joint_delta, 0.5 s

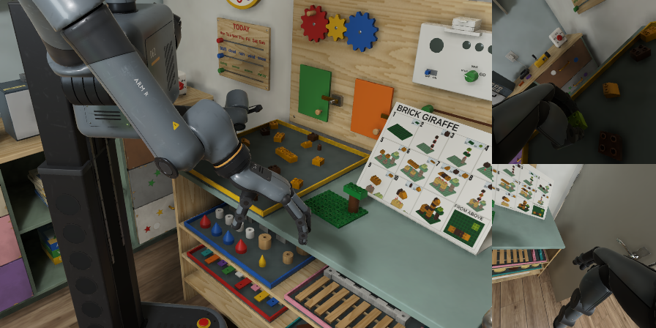R joints 1 147 -42 144 -17 -12 145, 395 -315 986, 0 0 -100, 100 0 0, 96, tips 17 -13 122, 29 106 123, 6 107 125, -18 107 121. L joints -34 12 11 114 -15 -100 115, 183 516 751, 1 1 -100, 65 -76 0, 25, tips 16 -25 123, 25 -66 125, 6 -66 124, -13 -41 58. Torso joints 680. Base. Camera 438 -987 1464, -11 88 -47, 99 12 -1

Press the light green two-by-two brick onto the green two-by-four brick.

R501501500501500500500500t500500500 L551593381571488505357485t506461482i498521493m500520491r500497498 B500500500
